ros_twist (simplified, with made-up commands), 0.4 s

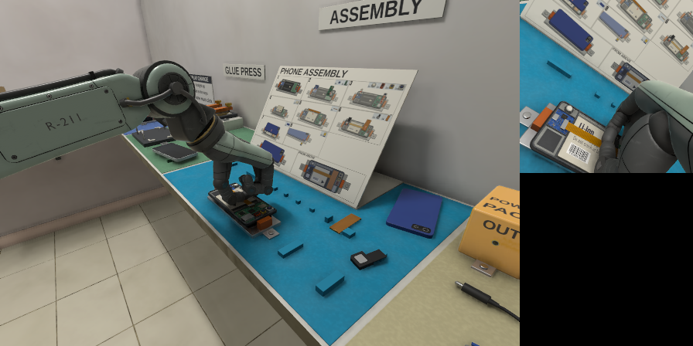R 491 178 25, 0 0 -100, 98 21 0, 0, tips 22 47 128, 26 62 130, 8 52 86, -14 49 76. Camera 374 -263 301, 29 86 -43, 94 -34 -4

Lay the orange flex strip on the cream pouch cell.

twist: {linear: {x: 0.004, y: -0.005, z: 0.003}, angular: {x: 0.00, y: 0.00, z: -0.01}}
gripper: {position: 0.000}
thumb: {thumb_x: 0.000, thumb_y: 0.000, thumb_z: 0.000}
index: {index_x: 0.000, index_y: 0.000, index_z: 0.000}
middle: {middle_x: 0.000, middle_y: 0.000, middle_z: -0.013}
ring: {ring_x: 0.000, ring_y: 0.003, ring_z: -0.007}
